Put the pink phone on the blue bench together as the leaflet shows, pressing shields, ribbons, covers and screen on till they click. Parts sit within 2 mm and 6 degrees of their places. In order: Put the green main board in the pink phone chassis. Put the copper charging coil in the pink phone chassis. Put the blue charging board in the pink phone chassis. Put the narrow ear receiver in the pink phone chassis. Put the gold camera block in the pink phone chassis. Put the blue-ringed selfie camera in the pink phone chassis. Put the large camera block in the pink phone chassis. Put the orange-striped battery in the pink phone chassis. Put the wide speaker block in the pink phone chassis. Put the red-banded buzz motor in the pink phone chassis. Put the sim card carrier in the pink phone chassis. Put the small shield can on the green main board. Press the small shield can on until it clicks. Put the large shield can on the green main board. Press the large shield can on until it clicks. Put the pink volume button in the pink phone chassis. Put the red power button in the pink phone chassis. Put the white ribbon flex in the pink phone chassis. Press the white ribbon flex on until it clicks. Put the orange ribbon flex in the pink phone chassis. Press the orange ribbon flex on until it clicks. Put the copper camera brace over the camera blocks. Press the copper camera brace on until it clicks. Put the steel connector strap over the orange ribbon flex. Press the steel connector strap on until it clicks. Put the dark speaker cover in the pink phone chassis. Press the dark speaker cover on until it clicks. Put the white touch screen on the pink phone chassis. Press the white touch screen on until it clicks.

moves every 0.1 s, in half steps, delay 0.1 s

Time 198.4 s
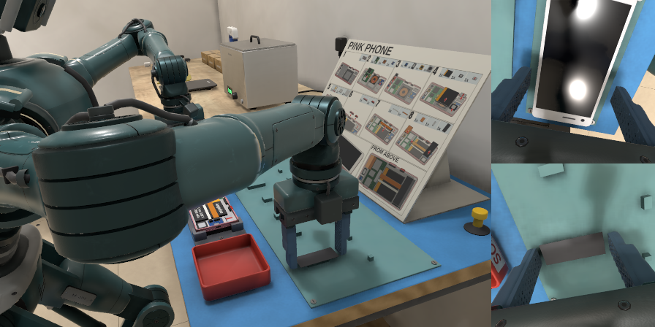C524 R518593371499600501595501530071e476527310 L456588465501600500405501469085e425519533

hold
R500500500500500500496
R500500500500500500496
R500500500500500500496
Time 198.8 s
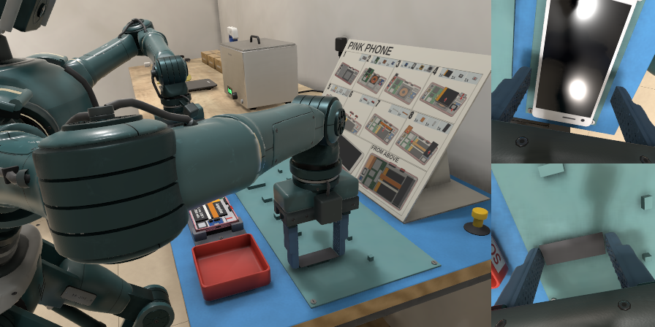C524 R518593371499600501595501531064e476527310 L456588465501600500405501469085e425519533

R500500500500500500496
hold
R500500500500500500496
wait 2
R500482500
R498464502
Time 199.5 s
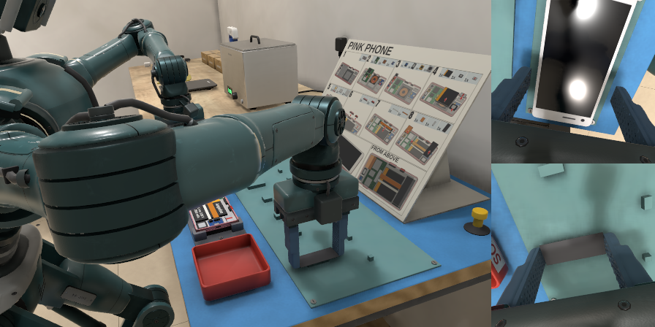C524 R518592371499600500595501531063e476527310 L456588465501600500405501469085e425519533

R486460510
R468464520
R444472537e498480504
R427478549
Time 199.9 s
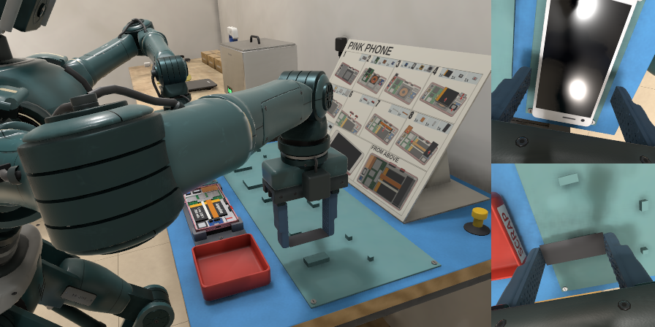C524 R513584374499600500595500530063e475525310 L456588465501600500405501469085e425519533

R417486555500500500500
R413496557
R415504557500500500500
R417512555e522480538
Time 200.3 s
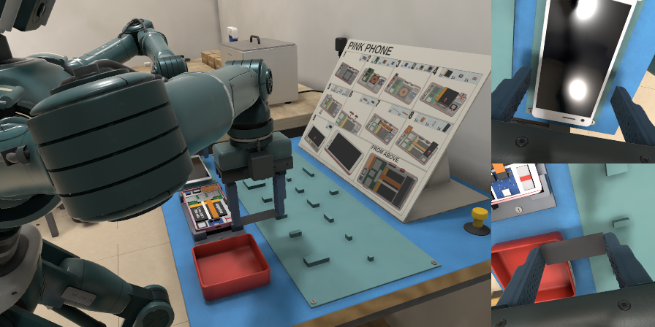C524 R495582386500600500595500530063e476521313 L456588465501600500405500469085e425519533

R425518549e522478540
R440520541
R458516528
R476512516
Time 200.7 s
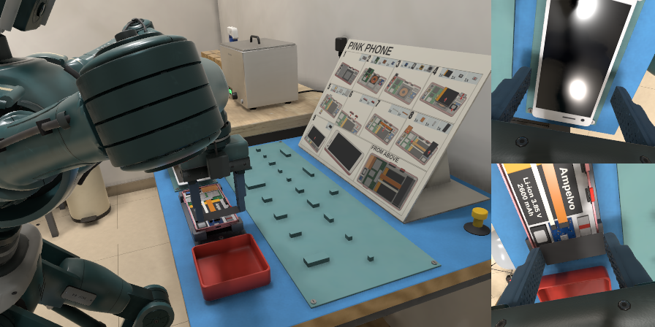C524 R480586396500600499595500530063e482516322 L456588465501600500405501469085e425519533

R490506506
R498502502
hold
R500500500
hold
R500506500
